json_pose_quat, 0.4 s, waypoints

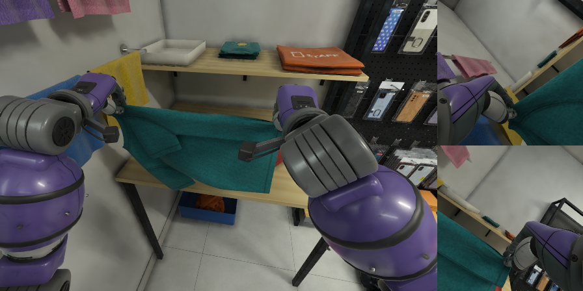R 535 -52 1152, 67 1 -74, 74 1 67, 0, tips 14 36 124, 22 50 126, 4 49 126, -13 47 121. L 531 325 1152, 64 21 -74, -74 -8 -67, 0, tips 17 -41 124, 20 -57 125, 6 -51 127, -12 -48 122. Base. Head 10 38. Camera 158 15 1361, 78 14 -62, 17 -98 0
{"right": {"position": [0.535, -0.052, 1.152], "rotation": [0.252, 0.657, 0.663, 0.255], "gripper": 0.000, "thumb": [0.014, 0.036, 0.124], "index": [0.022, 0.050, 0.126], "middle": [0.004, 0.049, 0.126], "ring": [-0.013, 0.047, 0.121]}, "left": {"position": [0.531, 0.325, 1.152], "rotation": [0.310, -0.710, 0.603, -0.190], "gripper": 0.000, "thumb": [0.017, -0.041, 0.124], "index": [0.020, -0.057, 0.125], "middle": [0.006, -0.051, 0.127], "ring": [-0.012, -0.048, 0.122]}, "base": [0.000, 0.000, 0.000], "head": [0.175, 0.662]}

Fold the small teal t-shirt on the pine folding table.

{"right": {"position": [0.532, -0.048, 1.123], "rotation": [0.230, 0.665, 0.672, 0.230], "thumb": [0.019, 0.069, 0.110], "index": [0.018, 0.029, 0.115], "middle": [0.005, 0.040, 0.121]}, "left": {"position": [0.530, 0.329, 1.123], "rotation": [0.293, -0.722, 0.607, -0.158], "thumb": [0.019, -0.071, 0.109], "index": [0.020, -0.043, 0.119], "middle": [0.005, -0.038, 0.120]}}
